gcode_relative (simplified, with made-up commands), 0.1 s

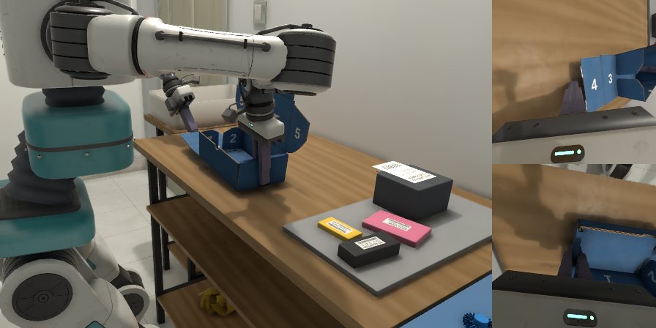R 443 -78 809, 16 13 -98, -9 99 12, 9. L 409 296 800, 22 -54 -81, 7 -82 57, 0. Base. Camera -17 -884 1189, 43 83 -35, 89 -45 3

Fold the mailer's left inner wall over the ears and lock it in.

T1 G91 G1 X-0.1 Y1.4 Z-1.3 A-1.2 B-0.3 C0.0 S0.4
T2 G91 G1 X1.1 Y-5.4 Z12.9
